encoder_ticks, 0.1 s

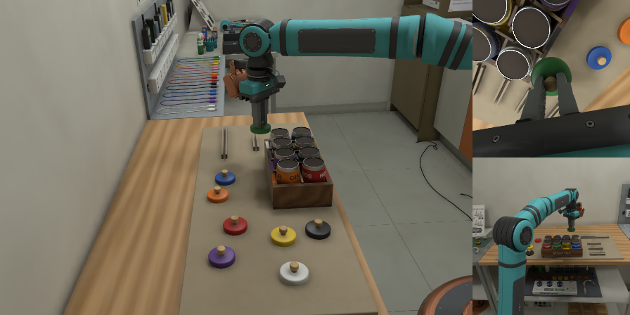R joints 6 12 81 0 87 21, 776 -70 1011, 1 0 -100, 45 89 0, 16. Camera 497 961 1466, 29 -84 -47, -95 -30 -5
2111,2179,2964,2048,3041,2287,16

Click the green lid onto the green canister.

2092,2110,3040,2048,3037,2306,0
